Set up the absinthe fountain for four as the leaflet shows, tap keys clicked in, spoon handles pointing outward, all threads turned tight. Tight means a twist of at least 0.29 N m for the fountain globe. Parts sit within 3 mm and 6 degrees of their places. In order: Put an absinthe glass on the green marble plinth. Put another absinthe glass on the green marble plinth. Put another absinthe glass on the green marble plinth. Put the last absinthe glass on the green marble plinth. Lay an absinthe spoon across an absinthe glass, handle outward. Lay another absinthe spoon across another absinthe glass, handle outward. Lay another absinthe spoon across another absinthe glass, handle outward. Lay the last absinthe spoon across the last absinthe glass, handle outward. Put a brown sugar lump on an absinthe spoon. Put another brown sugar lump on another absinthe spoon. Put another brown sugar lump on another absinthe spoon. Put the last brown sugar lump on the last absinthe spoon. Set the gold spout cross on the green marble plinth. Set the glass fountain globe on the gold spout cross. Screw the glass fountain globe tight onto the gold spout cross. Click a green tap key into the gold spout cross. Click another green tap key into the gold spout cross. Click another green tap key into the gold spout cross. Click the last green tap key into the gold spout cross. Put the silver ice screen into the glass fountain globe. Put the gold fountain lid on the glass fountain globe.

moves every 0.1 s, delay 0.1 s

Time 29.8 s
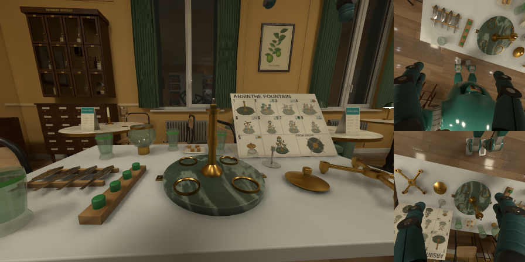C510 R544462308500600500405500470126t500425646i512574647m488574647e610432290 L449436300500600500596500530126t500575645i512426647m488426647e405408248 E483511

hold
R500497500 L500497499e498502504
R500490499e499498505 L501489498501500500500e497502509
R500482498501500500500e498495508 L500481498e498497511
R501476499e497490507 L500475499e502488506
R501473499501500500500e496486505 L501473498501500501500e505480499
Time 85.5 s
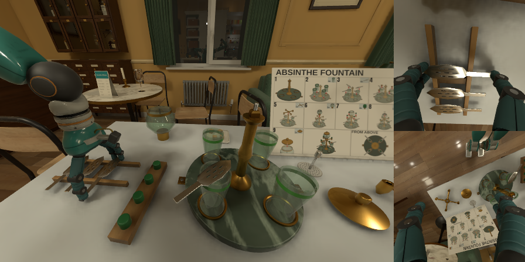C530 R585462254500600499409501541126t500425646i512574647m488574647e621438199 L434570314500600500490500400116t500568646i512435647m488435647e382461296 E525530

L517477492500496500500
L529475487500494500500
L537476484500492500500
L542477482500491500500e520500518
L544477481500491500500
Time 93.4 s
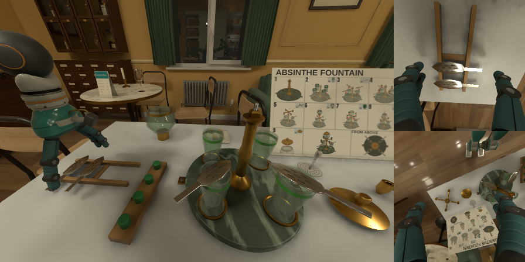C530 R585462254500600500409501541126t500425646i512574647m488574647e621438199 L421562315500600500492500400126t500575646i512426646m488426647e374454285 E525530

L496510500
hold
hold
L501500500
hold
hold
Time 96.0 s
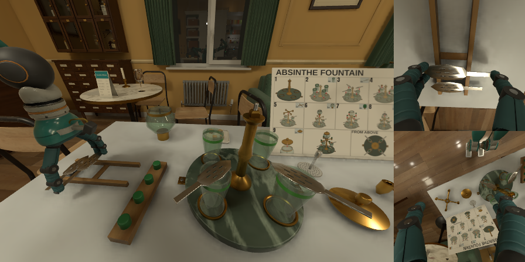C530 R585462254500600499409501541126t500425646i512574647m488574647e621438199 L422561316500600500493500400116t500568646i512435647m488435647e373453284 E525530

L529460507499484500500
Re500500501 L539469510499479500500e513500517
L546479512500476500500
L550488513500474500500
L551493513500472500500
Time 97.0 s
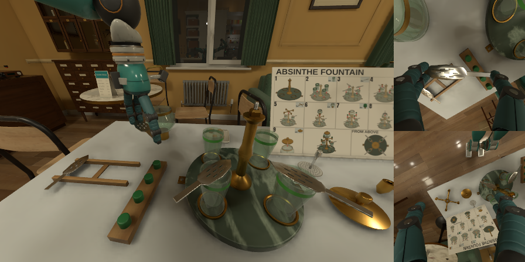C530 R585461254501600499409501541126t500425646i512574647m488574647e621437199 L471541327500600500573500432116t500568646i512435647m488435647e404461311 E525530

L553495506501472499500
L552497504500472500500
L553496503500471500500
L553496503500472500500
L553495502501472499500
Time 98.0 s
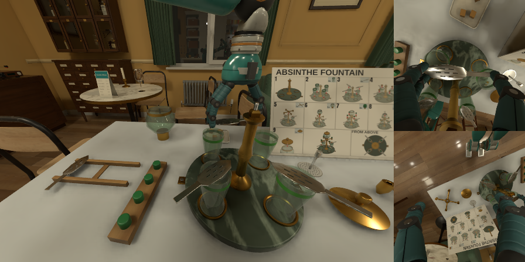C530 R585462254501600500409501541126t500425646i512574647m488574647e621438199 L529537330499600500595500532116t500568646i512435647m488435647e460467316 E525530

L545498498500476499500
L536504499501481500500
L526509499501487500500
L513511500501493499500
L504509500
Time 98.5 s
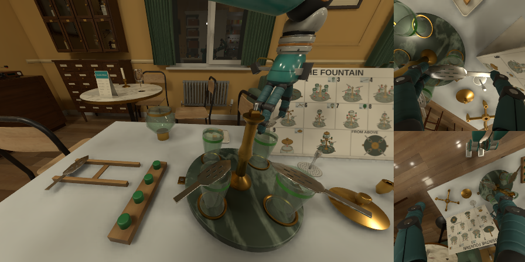C530 R585462254500600499409501541126t500425646i512574647m488574647e621438199 L549539329499600500577500564116t500568646i512435647m488435647e478470309 E525530

L500505501
L500502500500500500500
hold
hold
hold
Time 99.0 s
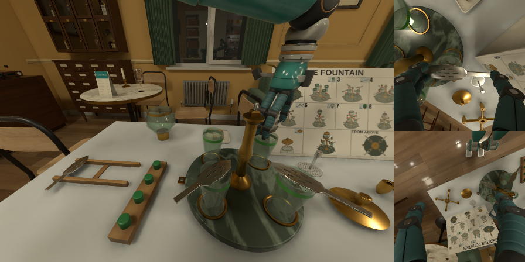C530 R585462254500600500409501541126t500425646i512574647m488574647e621438199 L550541329500600501577500564116t500568646i512435647m488435647e478471308 E525530

L499505500499501500500
L499510500
L500510499
L500506500
hold
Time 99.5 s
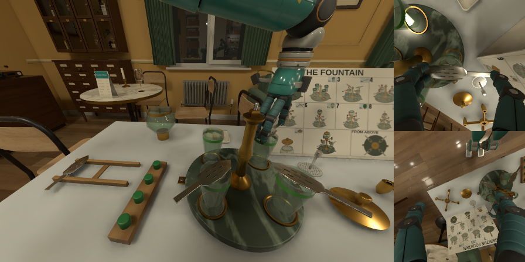C530 R585462254500600499409501541126t500425646i512574647m488574647e621438199 L549544329500600500577500564116t500568646i512435647m488435647e479473308 E525530

hold
hold
L500501499499500500500t500496501i500503501m500503501
Lt500501500i500500501m500500501
L500500500t500502500i500498500m500498500
L500497500t500503500i500498500m500498500
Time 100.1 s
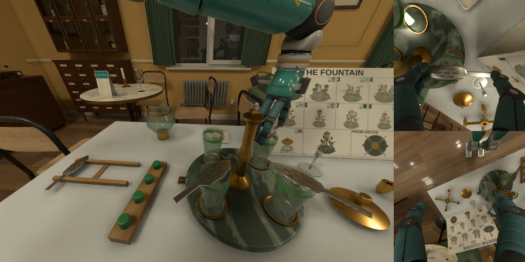C530 R585462254500600499409501541126t500425646i512574647m488574647e621438199 L549545328500600499577501564119t500570646i512434647m488434647e479474308 E525530

L499490500t500503500i500496500m500496500
L496483500500502500500t500504500i500493500m500493500
L483479501500508500500
L469480503500514500500
L457488503500520500500i500499500m500499500
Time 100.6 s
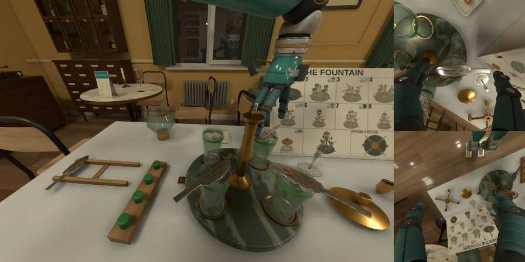C530 R585462254500600500409501541126t500425646i512574647m488574647e621438199 L542536329500600499584500555126t500575646i512426647m488426647e470468313 E525530

L449498503500524500500
L446503503500525500500
L447503501500525500500
L447503500499526500500
L446504500499526501500
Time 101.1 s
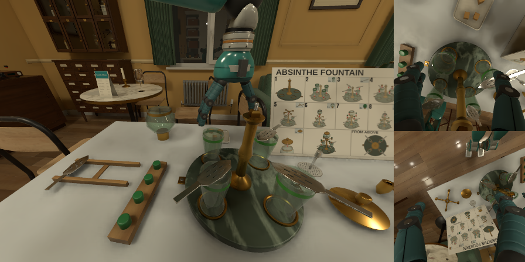C530 R585462254500600500409500541126t500425646i512574647m488574647e621438199 L513537330500600500599500510126t500575646i512426647m488426647e440466319 E525530

L446504500500525501500
L447504499500525500500
L447504498499526500500
L447504497499526501500
L447504497500526500500e454489484
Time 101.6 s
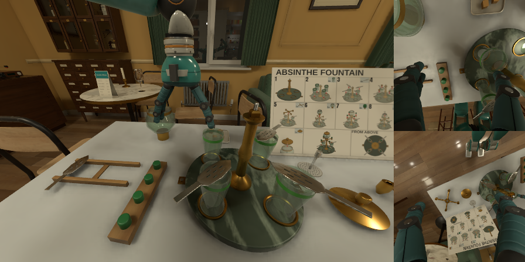C530 R585462254500600500409500541126t500425646i512574647m488574647e621438199 L484539329500600500593500462126t500575646i512426647m488426647e412464315 E525530

L447504496500525500500
L447504495500525500500
L447503494500526500500
L447504493500526501500
L448504493500525501500
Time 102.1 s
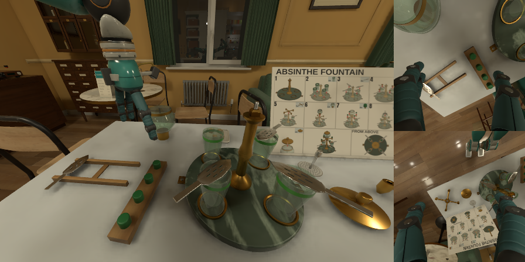C530 R585461254500600500409501541126t500425646i512574647m488574647e621437199 L455540326500600500564500423126t500575646i512426647m488426647e389457301 E525530

L448504492499526500500
L448504490499526500500
L448504489500525500500
L448506489500525500500
L450512489500525500500
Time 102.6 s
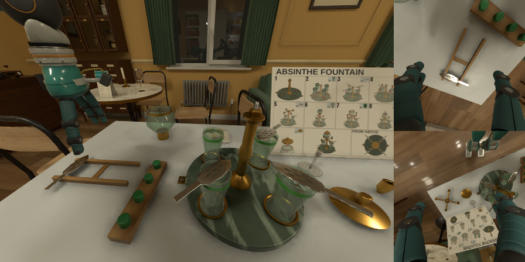C530 R585461254500600500409501541126t500425646i512574647m488574647e621437199 L426543321500600500522500402126t500575646i512426647m488426647e373448282 E525530

L455519490500523500500
L463528493500519500500
L473535495500513501500
L485535496500507501500
L494528499500503500500
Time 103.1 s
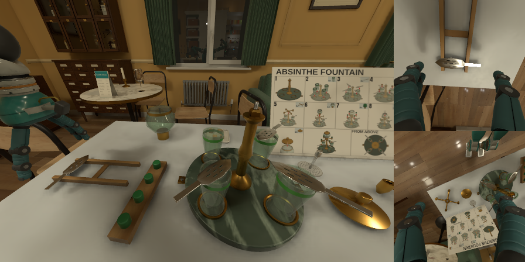C530 R585461254500600499409501541126t500425646i512574647m488574647e621437199 L408558316500600500492499400126t500575646i512426647m488426647e370448278 E525530

L499519500
L500512500
hold
L500501500
L500500500
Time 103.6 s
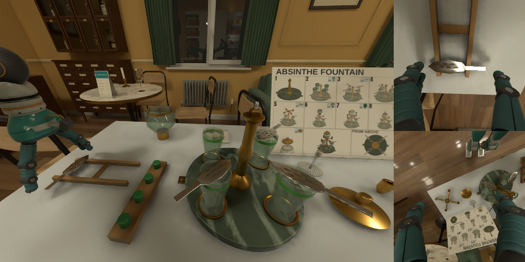C530 R585461254500600500409501541126t500425646i512574647m488574647e621437199 L408564316500600500491500400126t500575646i512426647m488426647e371451280 E525530

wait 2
L500509500500501500500t500495500i500505500m500505500
L500517500501501500500
L500516500t500496499
L500510500t500497499i500503499m500503499
L500506500t500497499i500503499m500504499
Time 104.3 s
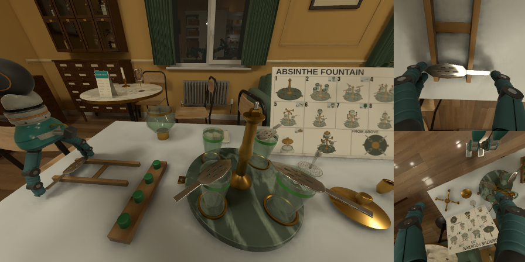C530 R585461254500600499409501541126t500425646i512574647m488574647e621437199 L408570316500600500490500401121t500569646i512432647m488431647e372455283 E525530

L500502500t500497500i500504500
Lt500500501i500501501m500500501
Lt500496502i500503502m500503502
Lt500492503i500506502m500506502
Lt500491503m500507502
Lt500491502i500507501m500507501
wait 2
L500499500
L502491501500497500500
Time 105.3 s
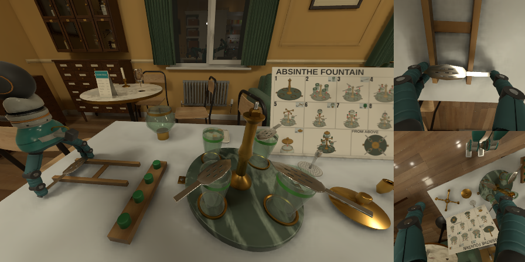C530 R585461254500600499409501541126t500425646i512574647m488574647e621437199 L408571316500600500490500401116t500567646i512434647m488434647e372455283 E525530

L506483501500493500500
L515482502500483500500
L525485503500472500500
L531488505500466500500e508502512
L532490505499463500500
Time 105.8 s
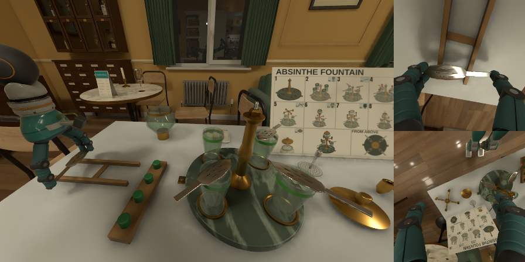C530 R585461254500600499409501541126t500425646i512574647m488574647e621437199 L416563318500600501522501402116t500567646i512434647m488434647e373453285 E525530

L534490506500461500500
L534492504500460500500
L534491505500461499500
L533491505500461499500
L533491505500460500500
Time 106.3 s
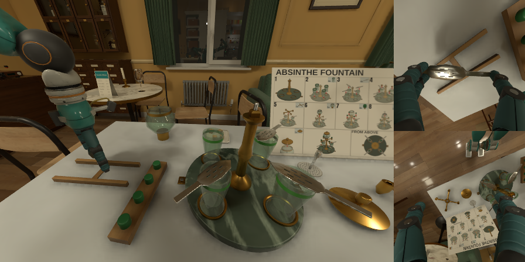C530 R585462254500600499409501541126t500425646i512574647m488574647e621438199 L434558320500600500581500442116t500567646i512434647m488434647e380458293 E525530

L533491505500461500500
L534491505500461500500
L534491505500461500500e522506519
L534492505500461500500
L533491506500460500500
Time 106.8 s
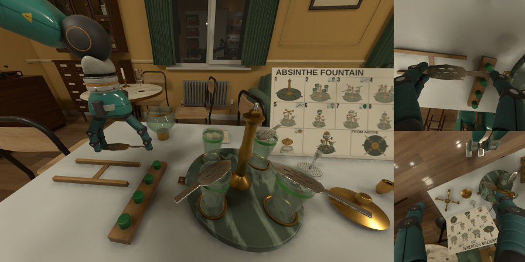C530 R585462254500600499409501541126t500425646i512574647m488574647e621438199 L453553323500600500599500512116t500567646i512434647m488434647e390463303 E525530

L533491505500461499500
L534491505500461499500
L533491505500461500500
L533491506500461500500
L534491505500461500500e528503513
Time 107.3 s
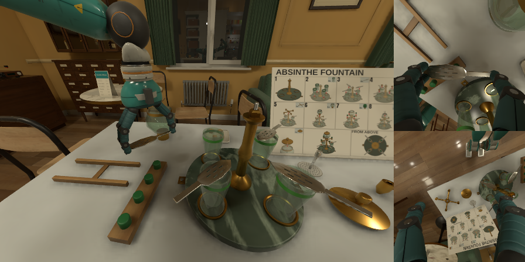C530 R585461254501600499409501541126t500425646i512574647m488574647e621438199 L471548326500600500565500576116t500567646i512434647m488434647e403467311 E525530

L533491505500461500500e529501512
L533491505500461500500
L533492505500461500500
L534491505500461500500
L533491505501462500500
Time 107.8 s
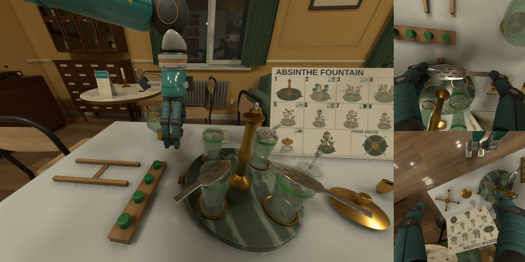C530 R585462254500600499409501541126t500425646i512574647m488574647e621438199 L490544329500600500496500600116t500567646i512434647m488434647e420468317 E525530

L531491505501464499500
L527493504500468499500
L521495503500475500500
L515497503500482500500
L509501502500489500500
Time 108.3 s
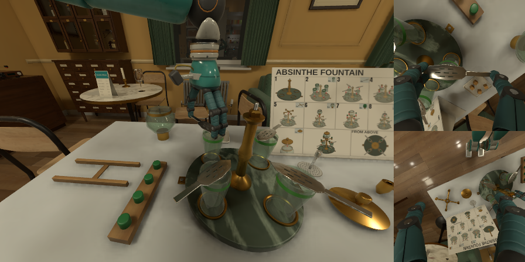C530 R585462254500600499409501541126t500425646i512574647m488574647e621438199 L504540331500600500442500581116t500567646i512434647m488434647e432469319 E525530

L504503500500495500500
L501503500
hold
hold
hold
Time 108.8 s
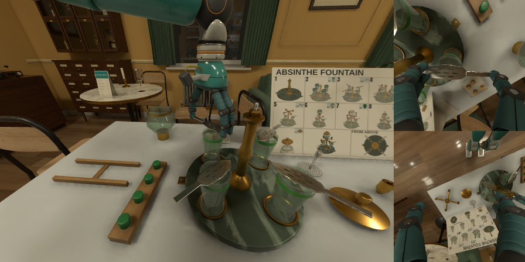C530 R585462254500600499409501541126t500425646i512574647m488574647e621438199 L506541332500600500436500577116t500567646i512434647m488434647e433470319 E525530

hold
L500505500t500493501i500507502m500507502
L500510501
L500510501
L500506500
L500503500
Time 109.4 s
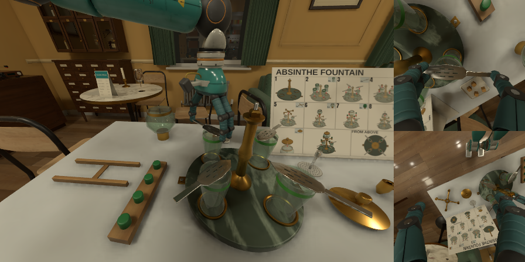C530 R585462254500600499409501541126t500425646i512574647m488574647e621438199 L506544332500600500436500577116t500568646i512435647m488435647e434472319 E525530

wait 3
Lt500496501i500503501m500503501
L500501500t500501500i500501500m500501500
L500500500t500502500i500499500m500499500
L500497500t500503500i500497500m500497500
L500489500t500503500i500496500m500496500
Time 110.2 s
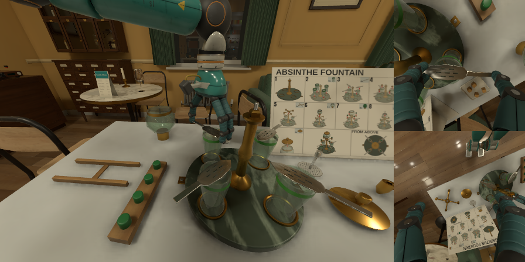C530 R585462254500600499409501541126t500425646i512574647m488574647e621438199 L506544332500600500436500577120t500571645i512433647m488433647e434472319 E525530

L500481500t500505500i500494500m500494500e499487501
L500475500500502500500m500495500e499483501
L500474499500504500500t500502500i500497500
L500479500500505500500i500499500
L499486500499504500500
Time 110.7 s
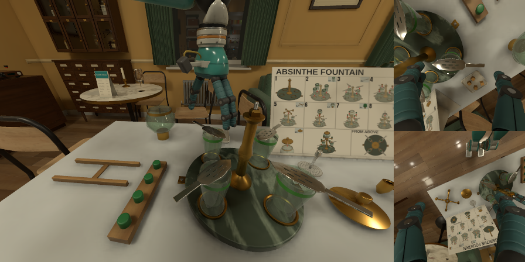C530 R585461254500600500409501541126t500425646i512574647m488574647e621437199 L506532332500600500440500580126t500575645i512427647m488426647e433465319 E525530

L500494500i500499499
L501499500500501500500
hold
L500500500
B500500499
B501504493
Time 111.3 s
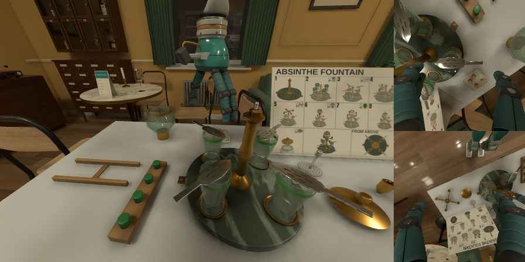C530 R585461254500600499409501541126t500425646i512574647m488574647e621437199 L506531332500600500442500581126t500575645i512426646m488426647e433464319 E525530

B503511481
B505518467
B507524456
B509529448
B510531444
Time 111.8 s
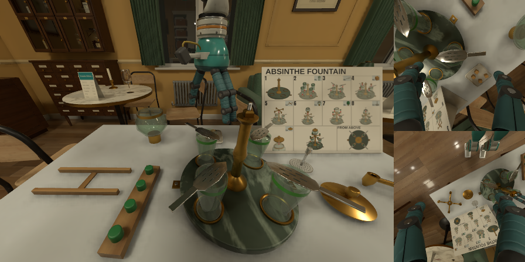C530 R585461254500600500409501541126t500425646i512574647m488574647e619438198 L506531332500600500442500581126t500575645i512426646m488426647e434464321 E525530

B510531443
B509530446
B508526453
B506521462
B504514473
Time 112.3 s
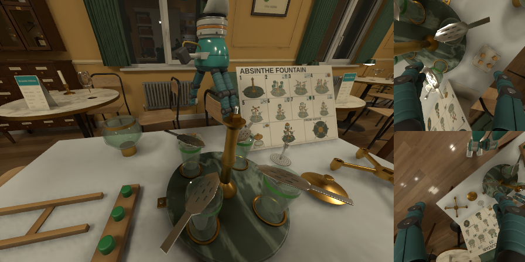C530 R584461254501600500409501541126t500425646i512574647m488574647e620437198 L506531332500600500442500581126t500575645i512426646m488426647e434464320 E525530

B502507487
hold
hold
hold
hold
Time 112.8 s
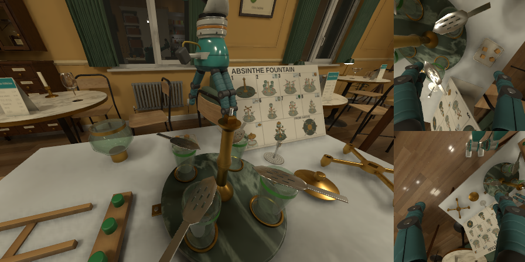C530 R585461254500600500409501541126t500425646i512574647m488574647e621437199 L506531332500600500442500581126t500575645i512426646m488426647e433464319 E525530

hold
L495505505500501500500t500494500i500507500m500505499
L490511511500503500500t500487500i500513500m500512499
L484519518500505500500i500513500
L479525524500507500500t500490500i500512500m500511500
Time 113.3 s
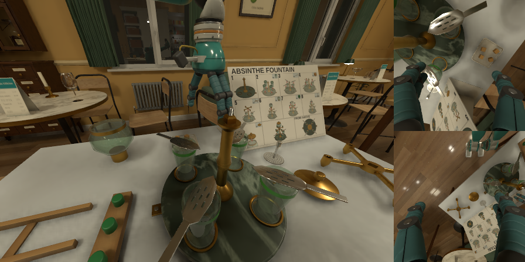C530 R585461254500600500409501541126t500425646i512574647m488574647e621437199 L503534335500600500444500583114t500567646i512435647m488435647e430466319 E525530

L475529528500508500500t500493500i500512500m500512500
L474531530500509500500t500494500i500512500m500513500
L473532531501509500500t500495500i500512500m500512500
L473531530501509500500t500494500i500512500m500512500
L476528526500508500500t500493500i500512500m500512500
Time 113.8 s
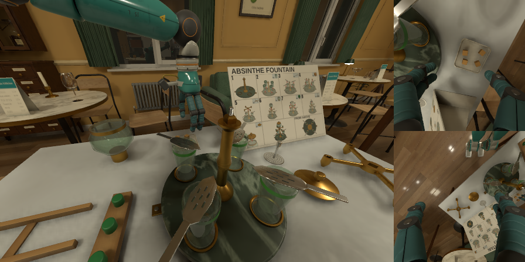C530 R585461254500600500409501541126t500425646i512574647m488574647e621437199 L489551351500600500458500591087t500556646i512452646m488452647e425474318 E525530

L480525523500506500500t500491500i500512500m500512500
L485520517501505500500t500491500i500512500m500512500
L490516511501504500500t500490500i500512500m500512500
L495512506t500491500i500511500m500511500
L499509502t500491500i500505500m500505500
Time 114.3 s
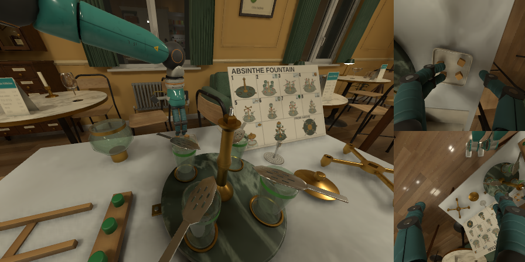C530 R585461254500600500409501541126t500425646i512574647m488574647e621437199 L480562361500600500468500595057t500544646i512469647m488469647e425480317 E525530

L500505500t500488500i500504500m500505500
Lt500488500
Lt500498500m500501500
Lt500497499i500504499m500504499
Lt500496500i500501500m500501500
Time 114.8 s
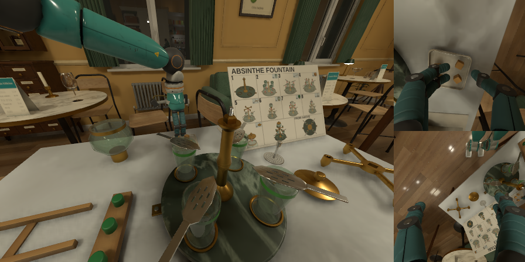C530 R585461254500600500409501541126t500425646i512574647m488574647e621437199 L480564361500600500468500595040t500532646i512475646m488475647e425481317 E525530

Lt500495499i500501500m500502500
Lt500493498i500503499m500503499
Lt500498500i500499500m500499500
L500501500t500497500i500503500m500503500
L500508500500501500500t500497501i500503501m500503501
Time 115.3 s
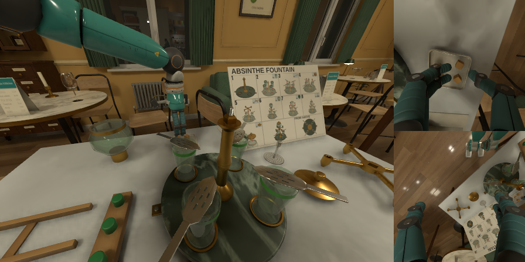C530 R585461254500600499409501541126t500425646i512574647m488574647e621437199 L480564361500600500467500595031t500526645i512477646m488477646e425481317 E525530

L501516500
L501516500500501500500t500496500i500504500m500505500
L500511500t500496500i500505500m500505500
L499505500t500496500i500505500m500505500
Lt500496500i500505500m500505500
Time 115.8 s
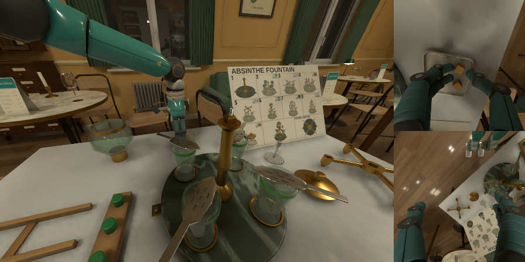C530 R585461254500600500409501541126t500425646i512574647m488574647e621437199 L480570361500600500469500595019t500520645i512483647m488483647e427484316 E525530

L500501500t500496500i500505500m500505500
Lt500496500i500505500m500505500
Lt500496500i500505500m500505500
Lt500501500i500501500m500505500
Lt500501500m500505500
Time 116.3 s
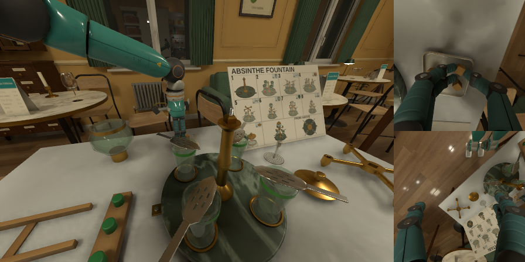C530 R585461254500600499409501541126t500425646i512574647m488574647e621437199 L480570361500600500469500595010t500516646i512487647m488490647e427484316 E525530

Lm500505500
Lt500496499i500503499m500501499
L500499500t500494498i500505498m500501498
L500491500
L500482499500502500500t500496499i500506498m500501499
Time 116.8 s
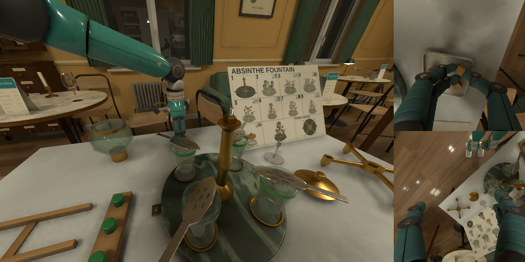C530 R585461254500600499409501541126t500425646i512574647m488574647e621437199 L480569361500600500469500595007t500515645i512488647m488494645e426484317 E525530

L501471493500508500500
L502465486500516500500
L504465480500525500500
L505470474499533500500
L506478472499536500500
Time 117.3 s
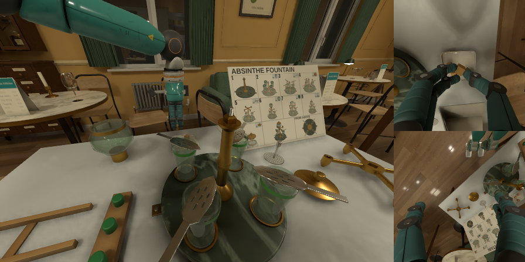C530 R585461254500600499409501541126t500425646i512574647m488574647e621437199 L482552352500600500505500600007t500515645i512488647m488495645e419474317 E525530

L506483471500536500500e492486499
L506486471500536500500
L506486472499536500500
L506487472499535500500
L506486472500536500500
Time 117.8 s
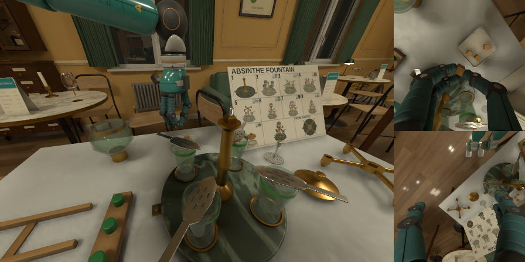C530 R585461254500600499409501541126t500425646i512574647m488574647e621437199 L486544337500600500567500574007t500515645i512488647m488495645e415468316 E525530

L506486471500536500500
L506486471500536500500
L506487472499535500500
L506487473499534501500e504491501
L506489475500532500500e505491501
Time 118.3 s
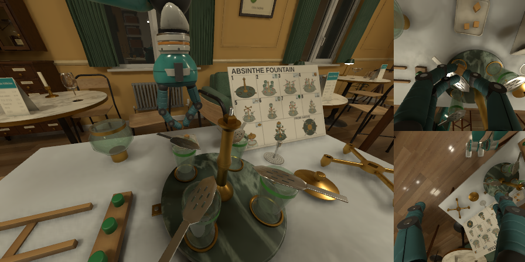C530 R585461254500600499409501541126t500425646i512574647m488574647e621437199 L489536321500600500599500515007t500515645i512488647m488495645e415464316 E525530

L505492478500528500500
L503499483500521500500
L503504488499515500500
L502508493499509500500
L501508497
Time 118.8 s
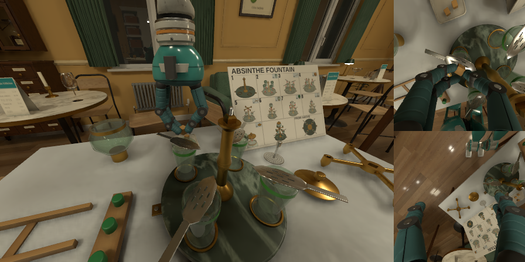C530 R585461254500600499409501541126t500425646i512574647m488574647e621437199 L491536313500600500598500478007t500515645i512488647m488495645e417464316 E525530

L500505499
hold
hold
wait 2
L500505501501495500500
L500509502501492500500
